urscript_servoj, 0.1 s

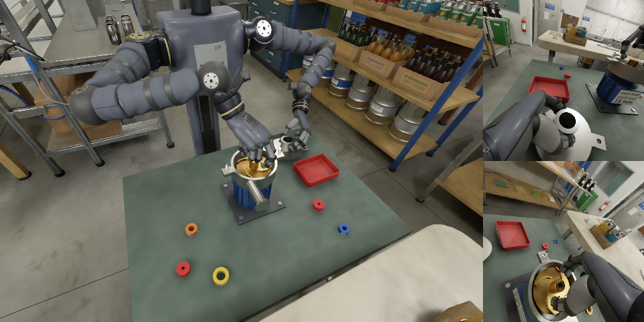R joints 87 34 -74 100 69 -73 34, 578 -63 177, 0 0 -100, 85 53 0, 48, tips 15 15 125, 24 78 125, 6 78 125, -10 40 66, -22 39 59. L joints 39 75 -68 132 18 -28 115, 448 157 40, 13 -74 -65, -98 -17 0, 34, tips 15 -18 124, 23 -67 125, 6 -68 126, -10 -43 56, -22 -42 51. Torso joints 607. Camera 939 -285 591, -63 32 -71, 44 90 1
servoj([1.5164, 0.6010, -1.2987, 1.7491, 1.2109, -1.2751, 0.5980]) # right
rq_move(127) # right
set_thumb([0.015, 0.015, 0.125]) # right
set_index([0.024, 0.078, 0.125]) # right
set_middle([0.006, 0.078, 0.125]) # right
set_ring([-0.010, 0.040, 0.066]) # right
set_little([-0.022, 0.039, 0.059]) # right
servoj([0.6812, 1.3081, -1.1950, 2.3044, 0.3095, -0.4947, 2.0063]) # left
rq_move(165) # left
set_thumb([0.015, -0.018, 0.124]) # left
set_index([0.023, -0.067, 0.125]) # left
set_middle([0.006, -0.068, 0.126]) # left
set_ring([-0.010, -0.043, 0.056]) # left
set_little([-0.022, -0.042, 0.051]) # left
set_torso([0.607])

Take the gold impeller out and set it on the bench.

servoj([1.5112, 0.6078, -1.3208, 1.7552, 1.2011, -1.2521, 0.6057]) # right
set_index([0.024, 0.079, 0.125]) # right
set_little([-0.021, 0.039, 0.060]) # right
servoj([0.6633, 1.3016, -1.1944, 2.2929, 0.2834, -0.4877, 2.0194]) # left
rq_move(204) # left
set_thumb([0.020, -0.051, 0.114]) # left
set_index([0.021, -0.051, 0.120]) # left
set_middle([0.006, -0.051, 0.119]) # left
set_torso([0.609])
